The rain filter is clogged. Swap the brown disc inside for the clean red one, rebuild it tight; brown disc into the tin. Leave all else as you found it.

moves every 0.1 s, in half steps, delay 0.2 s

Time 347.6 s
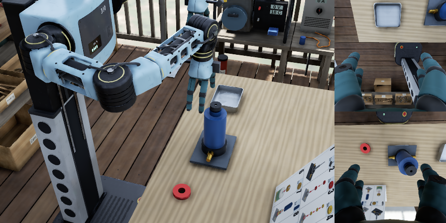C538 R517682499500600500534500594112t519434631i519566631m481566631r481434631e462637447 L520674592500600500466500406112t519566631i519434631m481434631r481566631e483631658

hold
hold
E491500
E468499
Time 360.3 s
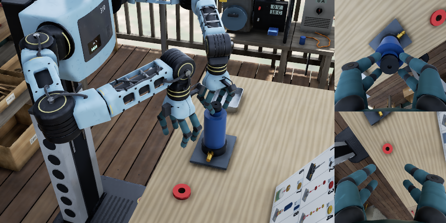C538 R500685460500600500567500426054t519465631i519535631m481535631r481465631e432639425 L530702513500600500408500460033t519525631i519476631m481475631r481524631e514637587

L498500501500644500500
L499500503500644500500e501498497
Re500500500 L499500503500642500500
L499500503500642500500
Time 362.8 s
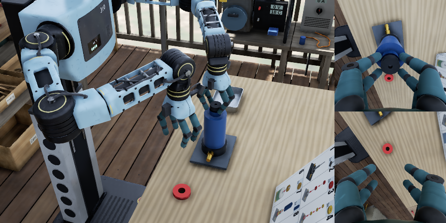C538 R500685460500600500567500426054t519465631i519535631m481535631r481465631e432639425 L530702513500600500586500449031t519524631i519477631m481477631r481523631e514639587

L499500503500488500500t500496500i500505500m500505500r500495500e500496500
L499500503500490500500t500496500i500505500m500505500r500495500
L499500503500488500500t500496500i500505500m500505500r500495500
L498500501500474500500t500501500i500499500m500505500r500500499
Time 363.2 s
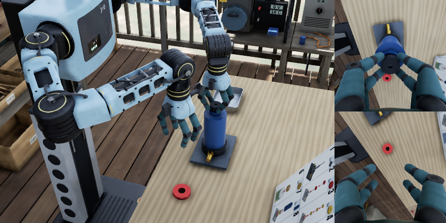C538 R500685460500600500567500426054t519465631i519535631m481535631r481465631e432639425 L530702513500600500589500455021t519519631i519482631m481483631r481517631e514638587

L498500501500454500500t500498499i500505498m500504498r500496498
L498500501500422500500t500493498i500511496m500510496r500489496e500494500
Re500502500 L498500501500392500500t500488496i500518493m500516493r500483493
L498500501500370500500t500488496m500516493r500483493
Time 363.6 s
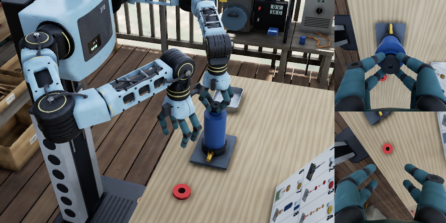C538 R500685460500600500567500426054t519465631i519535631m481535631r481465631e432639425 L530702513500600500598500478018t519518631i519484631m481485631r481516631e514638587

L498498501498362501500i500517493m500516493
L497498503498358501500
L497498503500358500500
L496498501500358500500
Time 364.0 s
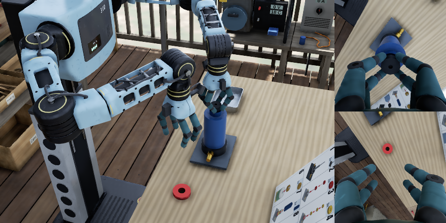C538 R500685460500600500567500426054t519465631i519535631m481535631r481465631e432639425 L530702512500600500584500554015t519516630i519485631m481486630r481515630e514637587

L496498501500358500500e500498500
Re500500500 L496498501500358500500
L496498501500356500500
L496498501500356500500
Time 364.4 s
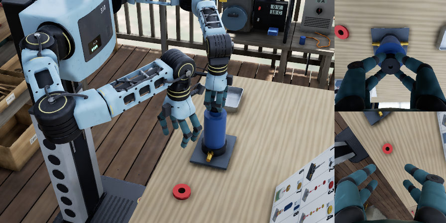C538 R500685460500600500567500426054t519465631i519535631m481535631r481465631e432640425 L530702513500600500515500599015t519516630i519485631m481486630r481515630e514638587

L494498502499358498500
L496498501497358499500
L496498499497358499500e501500502
L496498499498358501500
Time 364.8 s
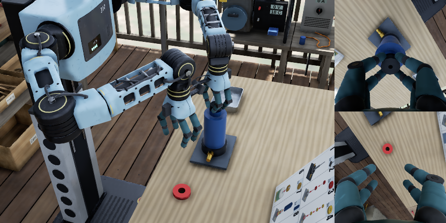C538 R500685460500600500567500426054t519465631i519535631m481535631r481465631e432639425 L531702513500600500435500576015t519516630i519485631m481486630r481515630e514638587

L496498499500358500500
L496498499500356500500e500496500
Re500496500 L496498499500356500500
L496498499499358498500
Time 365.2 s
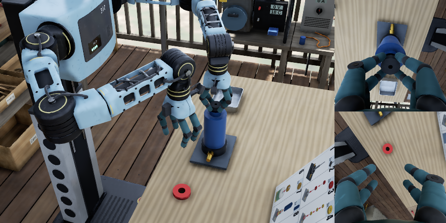C538 R500685460500600500567500426054t519465631i519535631m481535631r481465631e432640425 L530702513500600500400500502015t519516630i519485631m481486630r481514630e514638587

L496498499499358498500
L496498499499360498500
L497498499500368500500
L497498499498392501500
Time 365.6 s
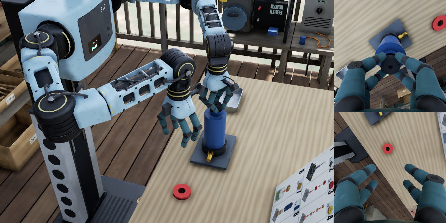C538 R500685460500600500567500426054t519465631i519535631m481535631r481465631e432639425 L530702513500600500433500426015t519516630i519485631m481486630r481514630e514637587

L497498499500422500500
L497498499500454500500
hold
hold
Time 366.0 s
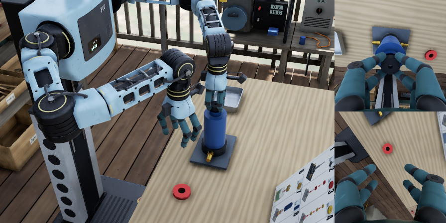C538 R500685460500600500567500426054t519465631i519535631m481535631r481465631e432639425 L530702513500600500479500402015t519516630i519485631m481486630r481514630e514638587

hold
hold
L497498499499506498500t500495498i500509497m500508497r500492497
L497498499500510500500t500501500i500500501m500501500r500501500
L498500501500512500500t500502500i500498500m500498500r500502500
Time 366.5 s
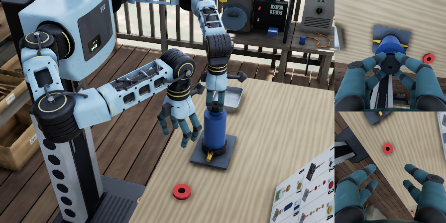C538 R500685460500600500567500426054t519465631i519535631m481535631r481465631e432639425 L530702513500600501483501402015t519516630i519485631m481486630r481514630e514638587

L498500501498514501500t500504500i500497499m500496500r500504500
L498500501498528501500t500507500i500494499m500492500r500507500
L498500501500546500500t499507500i500493499m500491499r500507500
L498500501500580500500t499504501i500495500m500494500
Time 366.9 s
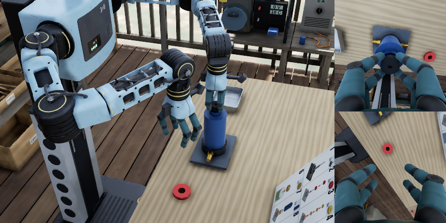C538 R500685460500600500567500426054t519465631i519535631m481535631r481465631e432639425 L530702513500600500475500403022t519519630i519481631m481482631r481518631e514638587

L498500501500608500500i500498500m500498500e499500498
L499500503500630500500
L499500503500638500500
L499500503500642500500e500498500
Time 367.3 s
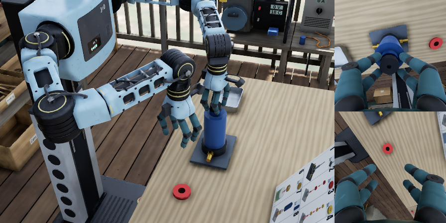C538 R500685460500600500567500426054t519465631i519535631m481535631r481465631e432639425 L530702512500600500433500426033t518525631i519476631m481476631r481524631e514638587

L499500503500642500500
L499500503500644500500
L498500501500644500500e500498500
L498500501500644500500
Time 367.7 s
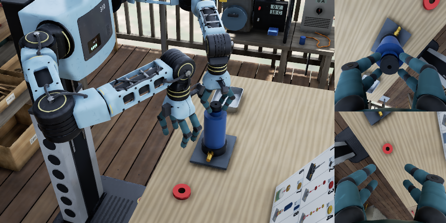C538 R500685460500600500567500426054t519465631i519535631m481535631r481465631e432639425 L530702513500600500400500501033t518524631i519476631m481476631r481524631e514638587

L498500501500642500500
L498500501500642500500e500498500
L499500503500644500500
L499500503500644500500
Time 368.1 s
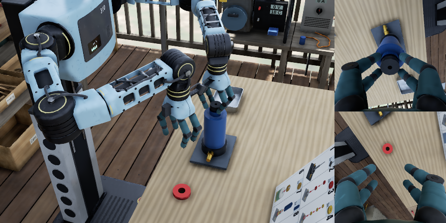C538 R500685460500600500567500426054t519465631i519535631m481535631r481465631e432640425 L530702512500600500436500576033t518524631i519476631m481476631r481524631e514638587

L498500501500644500500e499496498
L498500501500642500500
L498500501502642499500
L498502501502644499500
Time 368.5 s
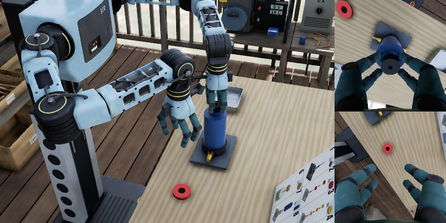C538 R500685460500600500567500426054t519465631i519535631m481535631r481465631e432639425 L530702513500600500516500599033t518524631i519476631m481476631r481524631e514638587

L498500501500644500500e499502498
L499500503500644500500
L499500503500642500500
L499500503499640498500e501496502
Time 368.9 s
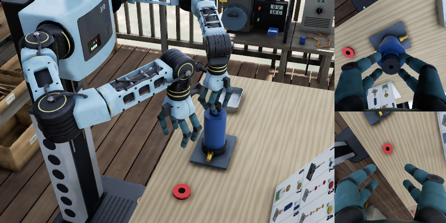C538 R500685460500600500567500426054t519465631i519535631m481535631r481465631e432639425 L530702512500600500585500553033t518524631i519476631m481476631r481524631e514638587

L498500501500632500500
L498500501500608500500
L498500501500580500500
L499500503499546498500
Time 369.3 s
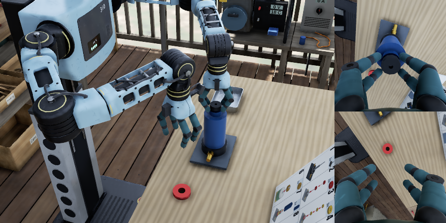C538 R500685460500600500567500426054t519465631i519535631m481535631r481465631e432639425 L530702513500600500597500474033t518524631i519476631m481476631r481524631e514638587

L499500503
hold
hold
hold
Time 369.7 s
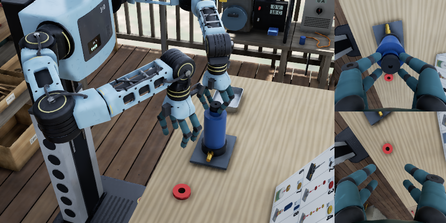C538 R500685460500600500567500426054t519465631i519535631m481535631r481465631e432639425 L530702513500600500586500449033t518524631i519476631m481476631r481524631e514638587

L498500501500496500500t500494499i500504500m500504500r500496500
L498500501500492500500
L498500501500490500500i500504500m500504500
L499500503500488500500t500496500i500504500m500504500r500496500
L499500503500490500500t500501500i500504500m500504500r500496500
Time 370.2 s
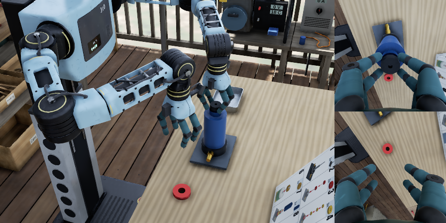C538 R500685460500600500567500426054t519465631i519535631m481535631r481465631e432639425 L530702512500600500587500450026t518520631i519478631m481478631r481521631e514638587

L497500503500486500500i500504500m500504500
L496500501500474500500i500499500m500504500r500496500
L498500501500454500500m500504500r500501500e499496498
L498500501500422500500m500505500
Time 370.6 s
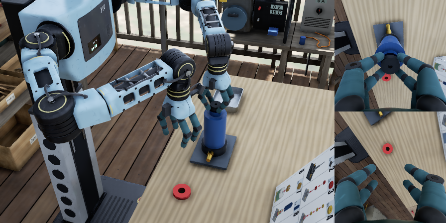C538 R500685460500600500567500426054t519465631i519535631m481535631r481465631e432639425 L530702513500600500591500458023t518521631i519482631m481483631r481518631e514638587

L499500503500392500500m500505500
L499500503500372500500t500497500i500505499m500504499r500495499e500498500
L501500502500362500500t500493498i500512496m500511495r500488496
L499500503500358500500t500488496i500518493m500516492r500482493
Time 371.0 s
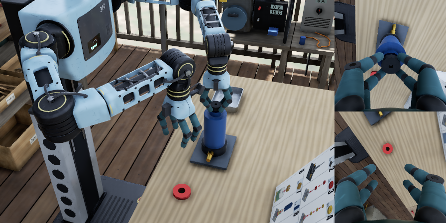C538 R500685460500600500567500426054t519465631i519535631m481535631r481465631e432639425 L530702512500600500600500505025t518521631i519480631m481486632r481519631e514638587

L499500503498358501500i500515494m500517492e501500502
L497500503498358501500
L497498503500358500500i500513495
L497498503500356500500e499494498
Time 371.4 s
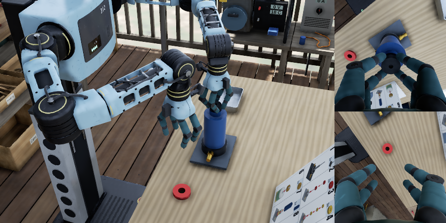C538 R500685459500600500567500426054t519465631i519535631m481535631r481465631e432639425 L530702512500600500571500570017t518518630i519485630m481487630r481515630e514638587

L495498504500356500500
L494498502498358501500
L494498502498358501500
L494498502500358500500e500500500
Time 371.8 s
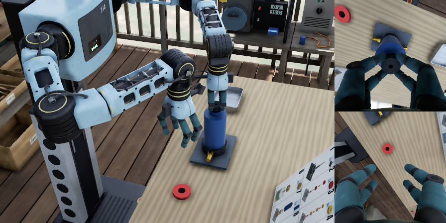C538 R500685460500600500567500426054t519465631i519535631m481535631r481465631e432639425 L531702512500600501493500600017t519517630i519485630m481487630r481515630e514637587

L494498500500358500500
L494498500500358500500
L494498500499358498500e500498500
L494498500499358498500
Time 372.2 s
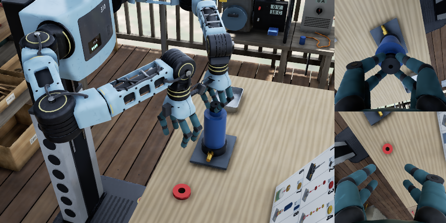C538 R500685460500600500567500426054t519465631i519535631m481535631r481465631e432639425 L531702513500600501415500552017t519517630i519485630m481487630r481515630e514638587

L495498498499358498500
L495498498498358501500e500496500
L495498498498358501500
L497498497498360501500
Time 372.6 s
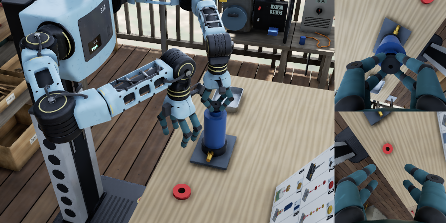C538 R500685460500600500567500426054t519465631i519535631m481535631r481465631e432639425 L530702513500600501404501470017t519517630i519485630m481487631r481515630e514638587

L497498497500366500500
L497498499499392498500
L497498499499420498500
L497498499499456498500
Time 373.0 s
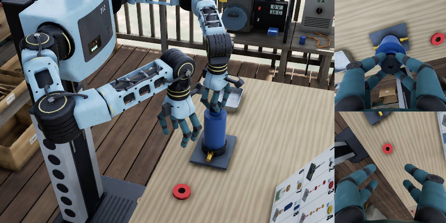C538 R500685460500600500567500426054t519465631i519535631m481535631r481465631e432640425 L530702513500600500456500410017t519517630i519484630m481487631r481515630e514638587

L499498498500480500500
hold
hold
hold
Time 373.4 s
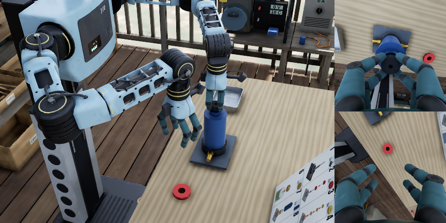C538 R500685460500600500567500426054t519465631i519535631m481535631r481465631e432640425 L530702513500600500482500402017t519517630i519484630m481487631r481515630e514638587

L498500501500500500500
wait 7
L498500501500504500500t500495498i500510496m500511495r500489496
L499498498499508498500t500498500i500503499m500503499r500497499
L499498498497512499500t500501500i500499500m500499500r500501500
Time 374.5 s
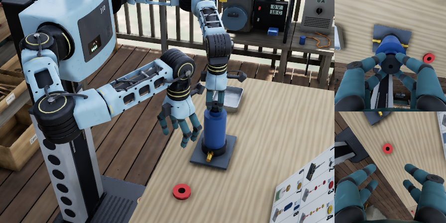C538 R500685460500600500567500426054t519465631i519535631m481535631r481465631e432640425 L530702513500600501482501402017t519517630i519484630m481487630r481515630e514639587

L499500498498514501500t500504500i500497500m500497500r500503500
L500500500500528500500t500505500i500496500m500496500r500505500
L500500500500546500500r500504500
L498500501500580500500t500501500
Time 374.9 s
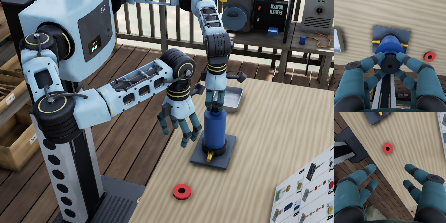C538 R500685460500600500567500426054t519465631i519535631m481535631r481465631e432640425 L530702513500600500475500403023t519520630i519481630m481484631r481517630e514639587

L498500501500608500500t500499500e500496500
L499500503500630500500m500500499
L499500503500638500500m500500499
L498500501500642500500
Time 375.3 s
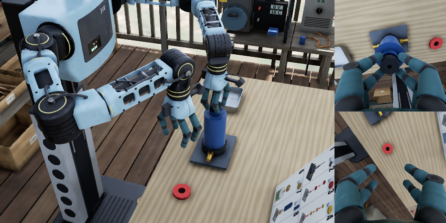C538 R500685460500600500567500426054t519465631i519535631m481535631r481465631e432640425 L530702513500600500433500426027t519522630i519479630m481481631r481520630e514639587

L498500501500642500500e499500498
L498500501500644500500
L498500501500644500500
L498502501500644500500m500501500e500498500
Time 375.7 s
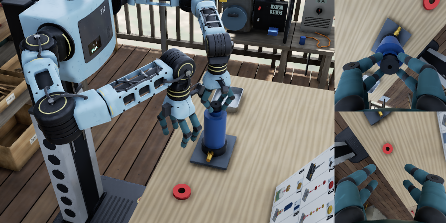C538 R500685460500600500567500426054t519465631i519535631m481535631r481465631e432639425 L530702513500600500400500501027t519521630i519479630m481481630r481520630e514639587

L498500501500644500500
L498500501500642500500
L499498503500642500500m500501500e500500500
L499500503502642499500
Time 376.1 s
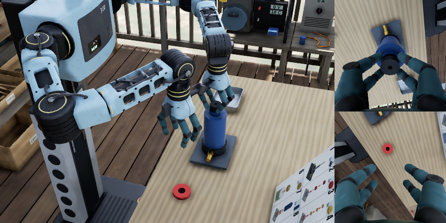C538 R500685460500600500567500426054t519465631i519535631m481535631r481465631e432640425 L530702512500600500436500577027t519521630i519479630m481481630r481520630e514639587

L499500503502644499500
L498502501500644500500e500494500
L498500501500644500500
L498500501500644500500
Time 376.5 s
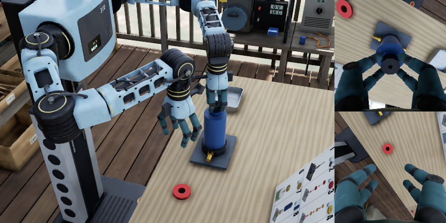C538 R500685460500600500567500426054t519465631i519535631m481535631r481465631e432639425 L530702513500600500516500599027t519521630i519479630m481482630r481521630e514639587

L496498501502644499500
L498500501500642500500t500501500i500499500m500495500r500502500e499498498
L499500503500642500500t500502501
L499502503500640500500i500498501m500495501r500503501
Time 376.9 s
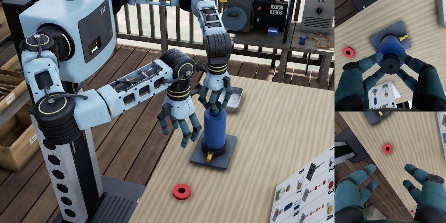C538 R500685460500600500567500426054t519465631i519535631m481535631r481465631e432640425 L530702512500600500585500553027t519521630i519479630m481482630r481521630e514639587

L499502503500634500500t500502501
L498500501500608500500
L498500501499580498500i500499500e500498500
L498500501499546498500
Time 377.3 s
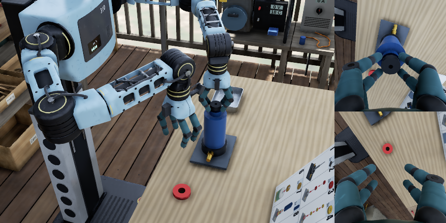C538 R500685460500600500567500426054t519465631i519535631m481535631r481465631e432639425 L530702513500600500596500474031t519523631i519477631m481477631r481523631e514639587

hold
hold
hold
hold
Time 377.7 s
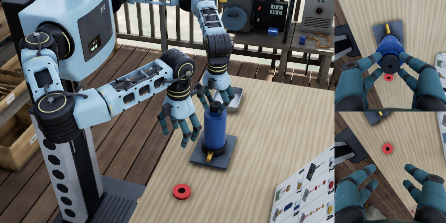C538 R500685460500600500567500426054t519465631i519535631m481535631r481465631e432639425 L530702512500600500586500449032t519524631i519476631m481476631r481524631e514639587

L499500503500494500500t500495500i500505500m500506500r500495500
L499500503500490500500
L499500503500488500500t500495500i500505500m500506500r500495500
L498500501500490500500t500495500i500505500m500506500r500495500
L498500501500490500500t500495500i500505500m500506500r500495500
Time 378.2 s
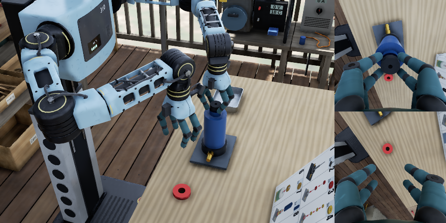C538 R500685460500600500567500426054t519465631i519535631m481535631r481465631e432639425 L530702513500600500587500451024t519519631i519480631m481481631r481520631e514639587

L498500501500488500500t499500500i500500501m500501500r500495500
L496500501500474500500t500497499i500504499m500505498r500497499
L496500501500454500500t500492497i500511496m500512495r500491496
L496500501500422500500t500489496i500514494m500515494r500488495e500496500
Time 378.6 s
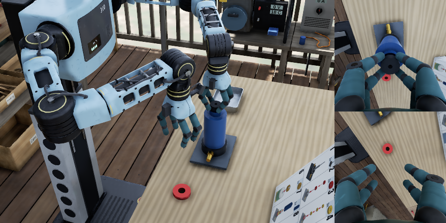C538 R500685460500600500567500426054t519465631i519535631m481535631r481465631e432639425 L530702513500600500591500458021t519518632i519481632m481483632r481516632e514639587

L498498501500392500500m500512495
L498498501500372500500r500488495
L499498503500362500500t499489496i500514495m500513495r500486494e500498500
L499498503500358500500t499488496i500516494m500514494r500484494
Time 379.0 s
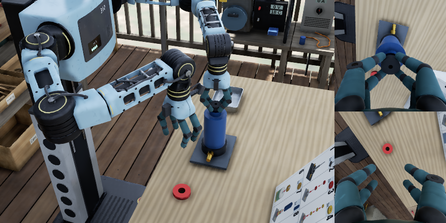C538 R500685460500600500567500426054t519465631i519535631m481535631r481465631e432640425 L530702513500600500600500505017t519516631i519484631m481486630r481515631e514639587

L497496503500358500500t499488495i500517493m500515493r500484493
L496496501500358500500e499498498
L496496501500358500500
L496496501499356498500
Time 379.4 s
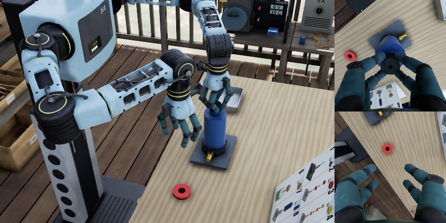C538 R500685460500600500567500426054t519465631i519535631m481535631r481465631e432640425 L530702513500600500563500577015t519515631i519484631m481486630r481515631e514639587

L496496501499356498500e500498500
L496496501497356499500
L496496501498358501500
L496496501498358501500e501494502
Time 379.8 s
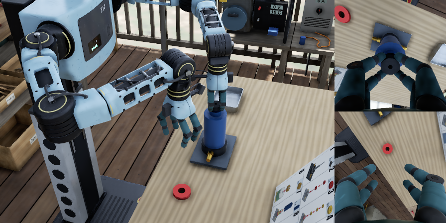C538 R500685460500600500567500426054t519465631i519535631m481535631r481465631e432639425 L530702513500600501483499599015t519515630i519484631m481486630r481514630e514639587

L496494499500358500500
L496494499500358500500
L496494499500358500500
L496494499497356499500e501496502
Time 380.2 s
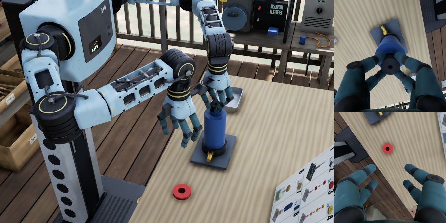C538 R500685460500600500567500426054t519465631i519535631m481535631r481465631e432640425 L530702513500600500415500552015t519515630i519484631m481486630r481514630e514638587

L496494499499356498500
L496494499499358498500
L497494499500358500500
L497494499498360501500e500494500
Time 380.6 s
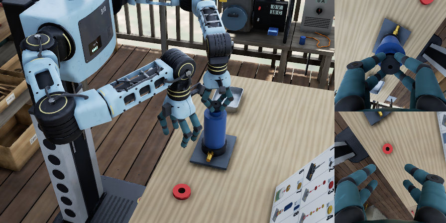C538 R500685460500600500567500426054t519465631i519535631m481535631r481465631e432640425 L530702513500600500405500470015t519515630i519484631m481486630r481514630e514638587

L498494501498368501500
L498500501500392500500
L498500501500422500500
L498500501500454500500
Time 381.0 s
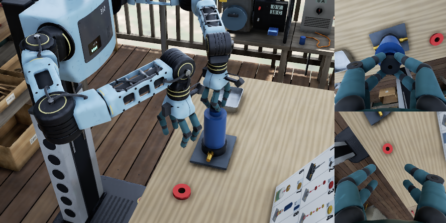C538 R500685460500600500567500426054t519465631i519535631m481535631r481465631e432640425 L530701513500600500456500410015t519515630i519484631m481486630r481514630e514638587

hold
hold
Lt499494498i500512495m500510496r500490496
hold
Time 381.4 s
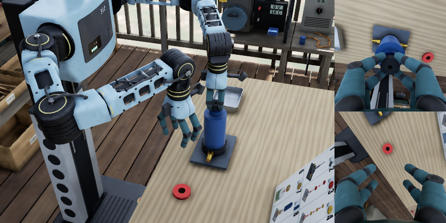C538 R500685460500600500567500426054t519465631i519535631m481535631r481465631e432640425 L530701513500600500482500402015t519515630i519484631m481486630r481514630e514638587

L498498501
L497482503499502498500i500513495
R499500504 L496466512499508498500
R506502517 L489466542500534500500
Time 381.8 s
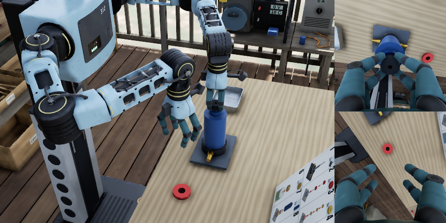C538 R500685460500600500567500426054t519465631i519535631m481535631r481465631e432640425 L530701513500600500482500402016t519515630i519483631m481486630r481514630e514638587

R517504536 L480478577500564500500
R534506567 L473492611502592499500t499492498i500514495m500511496r500489496e503490607
R548510591 L469502629502610499500t499491497i500516493m500513495r500487495e494492629
R557512609 L468522634503622501500t499490496i500518492m500515494r500485494e486502625
